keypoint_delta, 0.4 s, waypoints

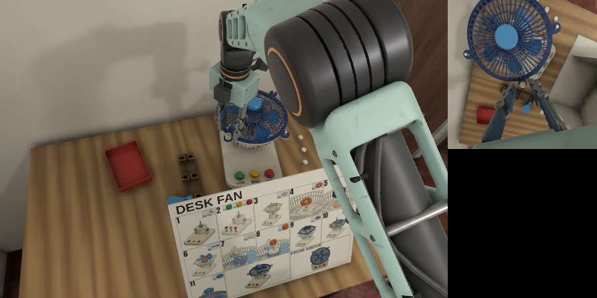R 43 614 511, 0 100 -1, 78 -1 -63, 36. Base. Camera 807, 4 81 58, 100 -4 0

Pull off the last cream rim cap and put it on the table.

R500522499508500496492500508 B500500500
